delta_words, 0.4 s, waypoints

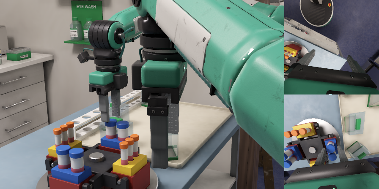R -88 338 972, 1 100 0, 49 -1 87, 39. L 31 221 519, 0 100 0, -20 0 -98, 110. Base. Camera 1354, -1 28 96, 100 2 0

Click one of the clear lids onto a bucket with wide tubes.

R right 2 up 7 away 78 cw 2 close 11 L right 1 tipaway 0
